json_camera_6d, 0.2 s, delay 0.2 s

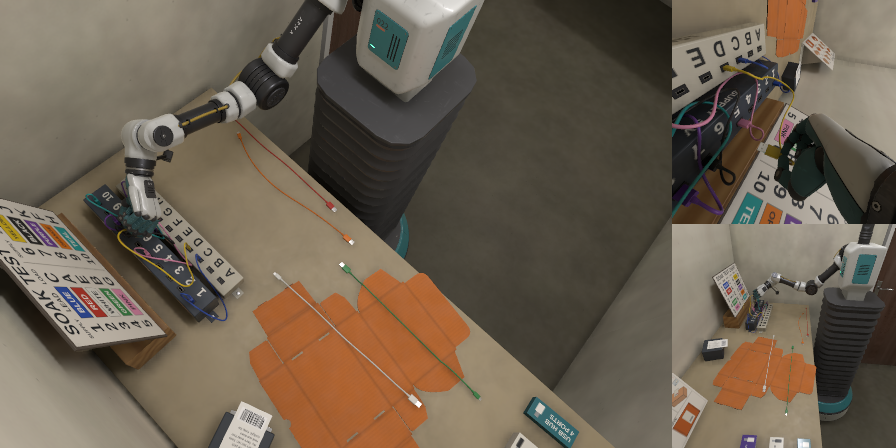R -478 19 1087, -66 73 20, 71 69 -16, 0, tips 18 38 106, 19 52 108, 6 45 65, -10 43 58, -22 41 53. Base. Camera 2041, 11 -40 -91
{"arm": {"position": [-0.478, 0.019, 1.087], "rotation": [0.249, -0.035, 0.968, 0.709, 0.687, -0.157], "gripper": 0.000, "thumb": [0.018, 0.038, 0.106], "index": [0.019, 0.052, 0.108], "middle": [0.006, 0.045, 0.065], "ring": [-0.010, 0.043, 0.058], "little": [-0.022, 0.041, 0.053]}, "base": [0.000, 0.000, 0.000]}

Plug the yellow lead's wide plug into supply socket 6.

{"arm": {"position": [-0.493, 0.044, 1.130], "rotation": [0.246, -0.033, 0.969, 0.708, 0.689, -0.156], "gripper": 0.000, "thumb": [0.018, 0.042, 0.104], "index": [0.020, 0.049, 0.106], "middle": [0.006, 0.045, 0.065], "ring": [-0.010, 0.043, 0.058], "little": [-0.022, 0.041, 0.053]}, "base": [0.000, 0.000, 0.000]}
